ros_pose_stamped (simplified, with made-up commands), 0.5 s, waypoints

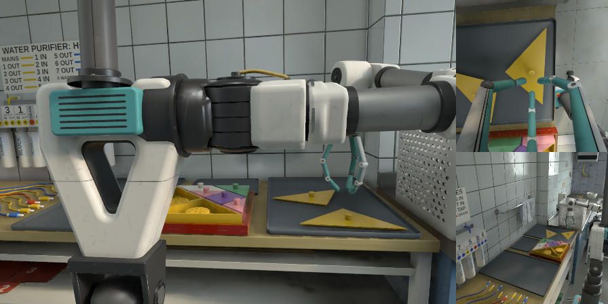R 356 -464 104, -1 1 -100, -82 58 2, 28, tips 0 -21 200, 18 10 199, -18 10 199. Base. Camera -410 -253 324, 98 13 -15, 13 -99 -4
pose: {position: {x: 0.3555, y: -0.4644, z: 0.1045}, orientation: {x: 0.460, y: -0.888, z: -0.008, w: 0.004}}
gripper: {position: 0.0285}
thumb: {thumb_x: 0.0000, thumb_y: -0.0206, thumb_z: 0.1998}
index: {index_x: 0.0180, index_y: 0.0103, index_z: 0.1993}
middle: {middle_x: -0.0180, middle_y: 0.0101, middle_z: 0.1992}
base: {forward: 0.0000, left: 0.0000, turn_left: 0.000}

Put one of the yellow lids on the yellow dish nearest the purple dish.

pose: {position: {x: 0.3555, y: -0.4740, z: 0.0249}, orientation: {x: 0.470, y: -0.883, z: -0.001, w: -0.002}}
gripper: {position: 0.0287}
thumb: {thumb_x: 0.0000, thumb_y: -0.0205, thumb_z: 0.1998}
index: {index_x: 0.0185, index_y: 0.0102, index_z: 0.1994}
middle: {middle_x: -0.0180, middle_y: 0.0099, middle_z: 0.1990}
base: {forward: 0.0000, left: -0.0001, turn_left: 0.000}
